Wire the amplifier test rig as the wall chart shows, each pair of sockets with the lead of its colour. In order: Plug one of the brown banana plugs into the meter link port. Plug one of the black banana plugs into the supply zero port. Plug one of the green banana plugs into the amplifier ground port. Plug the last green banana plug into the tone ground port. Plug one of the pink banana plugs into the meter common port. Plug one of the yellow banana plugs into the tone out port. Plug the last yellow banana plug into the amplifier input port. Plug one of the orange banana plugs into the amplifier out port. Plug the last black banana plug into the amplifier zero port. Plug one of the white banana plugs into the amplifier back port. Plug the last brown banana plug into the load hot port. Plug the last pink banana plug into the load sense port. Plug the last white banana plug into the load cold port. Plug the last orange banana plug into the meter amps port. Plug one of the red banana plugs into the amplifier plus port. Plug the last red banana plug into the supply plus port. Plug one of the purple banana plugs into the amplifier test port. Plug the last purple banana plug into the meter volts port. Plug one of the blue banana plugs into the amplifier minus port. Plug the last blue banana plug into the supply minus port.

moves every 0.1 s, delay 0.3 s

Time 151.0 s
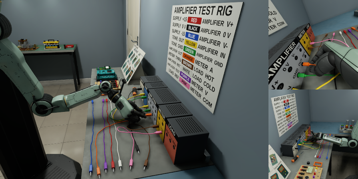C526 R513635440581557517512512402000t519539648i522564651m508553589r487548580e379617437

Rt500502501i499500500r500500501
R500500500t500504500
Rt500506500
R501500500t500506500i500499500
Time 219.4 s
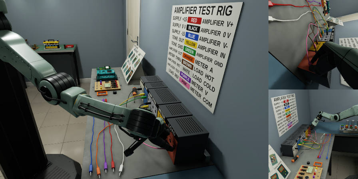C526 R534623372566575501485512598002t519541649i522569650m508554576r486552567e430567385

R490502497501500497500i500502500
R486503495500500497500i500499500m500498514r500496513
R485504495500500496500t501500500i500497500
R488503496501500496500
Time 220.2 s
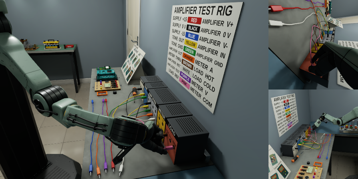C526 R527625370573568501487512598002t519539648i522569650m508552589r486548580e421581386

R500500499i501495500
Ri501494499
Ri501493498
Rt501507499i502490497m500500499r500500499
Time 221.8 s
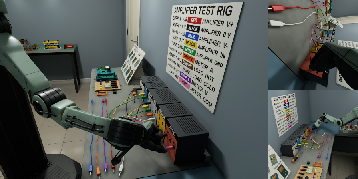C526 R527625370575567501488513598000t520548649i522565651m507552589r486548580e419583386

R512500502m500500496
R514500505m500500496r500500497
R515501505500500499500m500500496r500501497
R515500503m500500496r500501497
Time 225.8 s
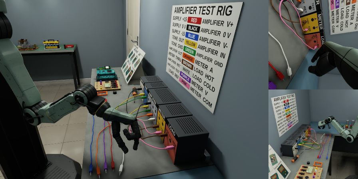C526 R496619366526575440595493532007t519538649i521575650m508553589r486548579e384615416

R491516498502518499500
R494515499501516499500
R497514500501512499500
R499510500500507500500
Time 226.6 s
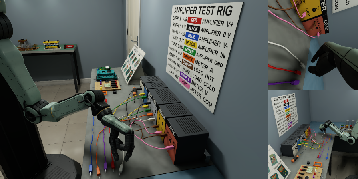C526 R488631364499578438598490485007t519538649i521575650m508553589r486548579e380617421

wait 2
R500510498t500501500i500499500
R501519496500501500500t500504499i500498500
R501520497t501510497i501492498m500500498r500500498
R500516499t500501500i499500500m500500501r500500501
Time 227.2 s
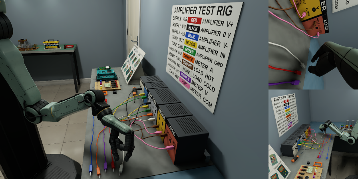C526 R488631364499578438598489485007t519538649i521575650m508553589r486548579e380617421

R500514499t500497501i500501501r500500501
R500512500
R500508500
hold
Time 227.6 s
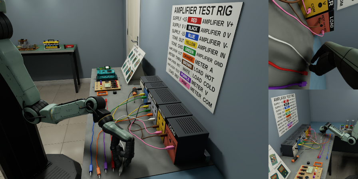C526 R488639363498578438598490484000t520543648i521572649m508553589r486548579e379617422

Rt502498500
Rt502502500i500497500
Rt502505500i501494500
Rt502504501i501494500
Rt502505500i501493500
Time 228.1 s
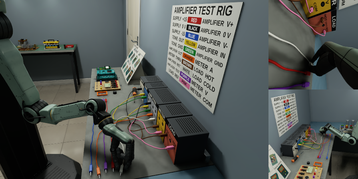C526 R488641363498578438598489484004t518540649i521573651m508553590r486548580e378617422

Rt502504499i500495498m500500499
Rt503511496i501488495m500500497r500500497
Rt504518493i503482492m500499496r500500496
Rt504520493i503482493m500500496
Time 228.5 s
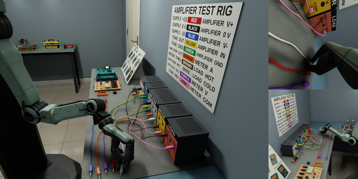C526 R488641363498578438598489484001t517541649i522569651m508553590r486548580e378617422

Rt505520493m500500496r500500496
Rt505519494m500500496
Rm500500496r500500497
Rm500500496r500501497
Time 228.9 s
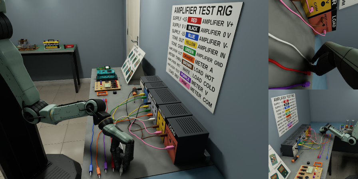C526 R488641363498578438598490484000t517542648i522567650m508552586r486548576e378617422

hold
R500499500m500500496r500501497
R502488499500497500500
R504477498499492500500t505516495i503485494m500501497r500501497
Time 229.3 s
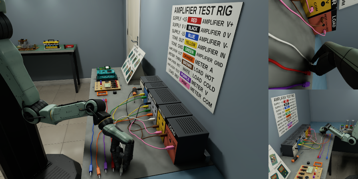C526 R488641363498578438598489484000t517542648i522567650m508553581r486549573e378617422

R506476498499487500500t504511497i502490497m500501498
R507482498499484501500t503510497i501491497m500501498r500501498
R508485497499482501500t503512497i501489497r500502499
R508488497499481500500t503514496i502487495
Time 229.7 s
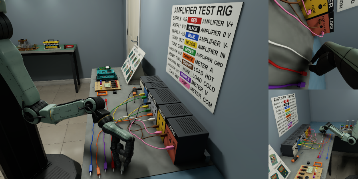C526 R489636363502578437599489490000t518542648i522567650m508553577r486550569e379617421

R508488497499481500500t503516495i503485494r500501500
R508488496498482500500t503517494i503483493
R508488496499482501500t503519494i503481493
R508489497499481501500
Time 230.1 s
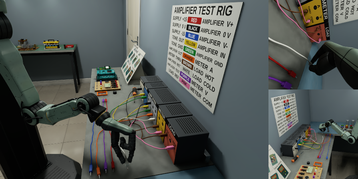C526 R493630362518577438598491516000t518542648i522568651m508554575r486552567e379617418

R509489498499481500500
R509491499499482500500
R509491500499482500500
R509491501499481501500
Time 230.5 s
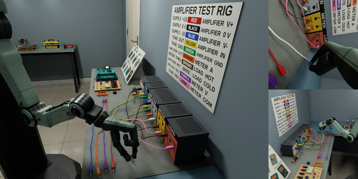C526 R498624361534575444590492544000t518543648i522568650m508554575r486552567e383615413

R509492502499481500500
R509493503499482500500
R509494504499482500500
R510495506499481500500
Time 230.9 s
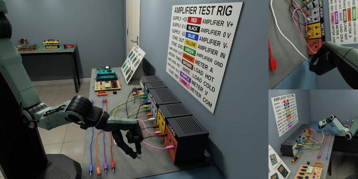C526 R502620361548575454574494567000t518543648i522568650m508554575r486552567e388611406

R510496507499481500500
R510497508499482500500
R511498510499482500500
R511498512499481499500
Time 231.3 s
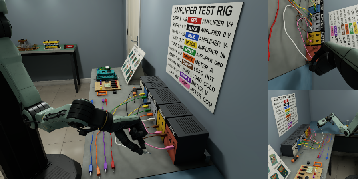C526 R507617364560573468552495585000t518543648i522568650m508554575r486552567e395607399

R511499513499481499500
R511500513499482499500
R512501513499482500500
R513503512499482500500
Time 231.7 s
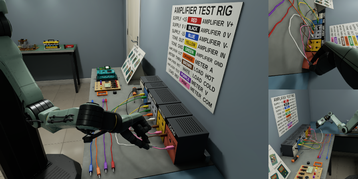C526 R512616369567572485525497597000t518543648i522568650m508554575r486552567e403600394

R515508511499485500500
R515513510499489500500
R514516508499494500500
R511517504
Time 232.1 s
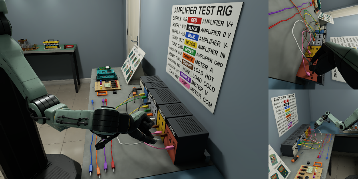C526 R517617376570571503498498600000t518543648i522568650m508554575r486552567e412591389

R506511502500500500500
hold
R500500500t504516495i502484494
Rt504510497i501490496
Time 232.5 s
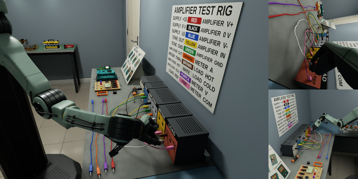C526 R524624379569571510487499599000t518543648i522568650m508554575r486552567e418585388

Rt504508498i501492497
Rt503508498
hold
hold
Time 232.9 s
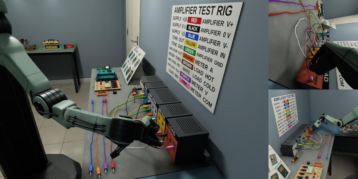C526 R524624379569571510487499599000t518543648i522568650m508554575r486552567e419585388

R506499501500499500500
R511498501500498500500
R512498502t501510497i501490497
R509499502500500501500t501509497i501491497
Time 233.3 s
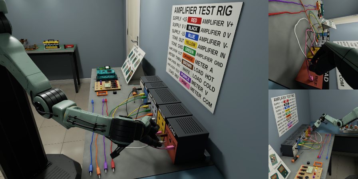C526 R524624379569571510487499599000t519542649i522568650m508554575r486552567e419585388

R507498501499500503500
R506497501499501505500
Ri501490497
Rt502512496i502489496
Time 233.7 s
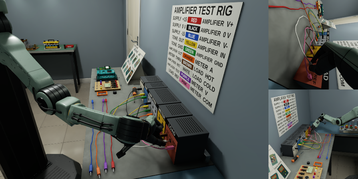C526 R529624380569572511485499599000t519542648i522568650m508554575r486552567e423579387

Rt502514496i502487496
Rt502516495i503485494
Rt502518494i502482493
R503500501499500501500t502519494i503481493
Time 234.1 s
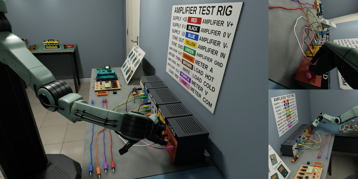C526 R530623380566575510486499599000t519542648i522568650m508554575r486552567e426576387

R505500502499500503500
R507499502499500503500
R507499501499500503500
R505501501
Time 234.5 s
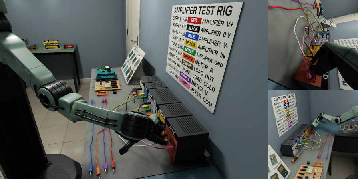C526 R530623380565575510486500599000t519543648i522568650m508554575r486552567e426575387

R504501501
R504501502
R505501503
hold
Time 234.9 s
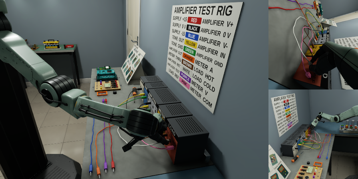C526 R531623381562578509486500599000t519543648i524568651m508554575r486552567e429571387

R505501501t501514496i501485495
Rt500505499i500495499
R504501501500501499500t499500500i500501500
R503501501500501498500t499499500
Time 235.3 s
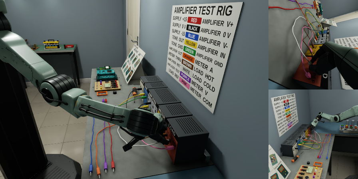C526 R532623381562578509486500599000t520543648i524568651m508554575r486552567e430570387

R500501501i500500499
R498500500501500499500t500499500i500501500
R497500499501500498500t501498500i500503500
R492502498t501497499i500504500
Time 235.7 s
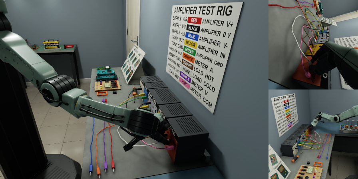C526 R533623381563578508487500599001t519542649i524570651m508554575r486552567e429571387

R487503497500500499500t500503500i498497500m499499514r500496512
R485503496500500499500t500505500i498494500
R486503496500500498500t500504500
R491502497t500501500i500496499
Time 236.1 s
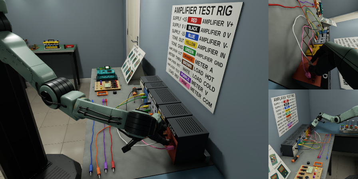C526 R531624381564576509487500599005t520539649i524572651m508554575r486552567e427574387

R496502499500501499500t500506498i501491497m501500500r500501500
Rt501513496i502486495m501500496r500500497
Rt500502500i501496500m500500501r500500501
R500499499t500499500i500499500r500500501
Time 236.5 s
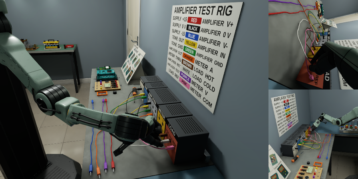C526 R525625379566575509487500599000t520543649i522567651m507553589r486548579e422581388

Rt500508498i501492497m500500501r500501500
Rt502517495i503484494m500500496r500500496
R501500500t503524491i505476489
R503499501t503529487i506470485m500500496r500500497
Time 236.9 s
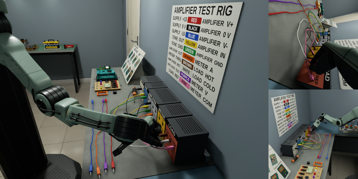C526 R525625379566574508488500599000t519544649i522564651m508553589r486548579e421582388

R505499502t503529487m500500496r500500497
R507500502m500500496r500500497
R510500502m500500496r500501497
R511499502m500500496r500501497
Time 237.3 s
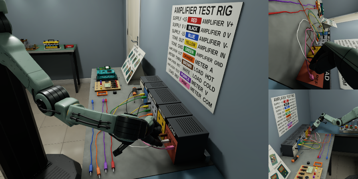C526 R526625379566575508488500599000t521548648i523561649m508553585r486549575e422581388

R513499502r500501497
R514500505m500500497r500501497
R512501505500500499500m500501497r500501497
R513501504i505472486r500501498
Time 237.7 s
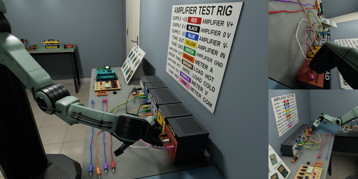C526 R527625379566575508488500599000t521548648i523561649m508553580r486550572e423579388

Rr500501499
R514501504
hold
R513501503
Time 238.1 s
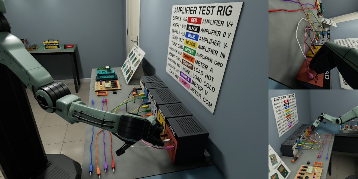C526 R528625379565575508487500599000t521548648i523561649m508554576r486551568e424577387

hold
Rt503537481i507463478
R514501503t504542476i508459473
Rt504543476i508458473
R514500504
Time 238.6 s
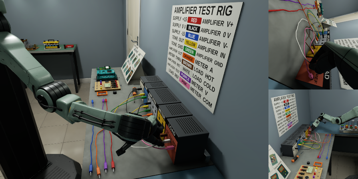C526 R528625379565575509487500599000t522548648i524560650m508554576r486551568e425577387

R514500505i509458472
R514501507i509457472
R514502507
R514502505
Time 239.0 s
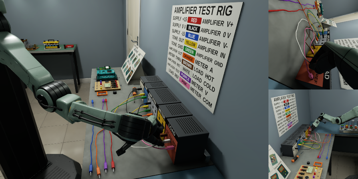C526 R528625379565576509487500599000t522548648i524560650m508554576r486551568e425577387

R514503504
R515502502t505543476
R515501502
R514501504
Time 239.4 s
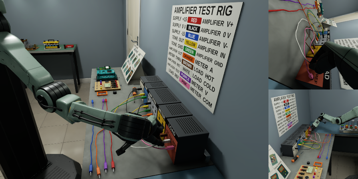C526 R528625379565576508487500599000t522548648i523560649m508554576r486551568e425577387

R514501505
hold
hold
R508501503t504541478i508460475
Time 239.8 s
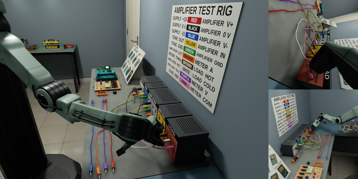C526 R528625379565576509487500599000t522548648i523560650m508554576r486551568e425577387

R502500500t501525488i504476487m500499505r500499504
R500500500t499502498i500500498m500499510r500499507
Rt498490501i498513501m500501509r500497511
R500500500t498489502i497515501m500500508
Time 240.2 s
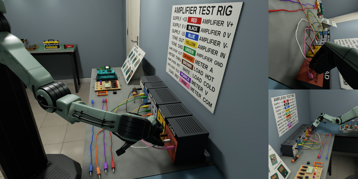C526 R528625379565575508487500599000t522548648i523560650m508554576r486551568e424578387

R499500499t499488502i498514501m500499505r500499505
R497501499t500496501i499505500
R496501500t500504500i500498500
R496500500t500508500i500495500
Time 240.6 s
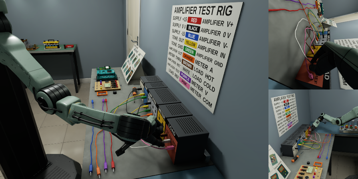C526 R528625379566574508487500599002t520541648i522571650m508554586r486548578e423579388

R496500500i500495500
R498500501t500506500i500495500
Rt500505500i501495500
Rt500505500i501495500
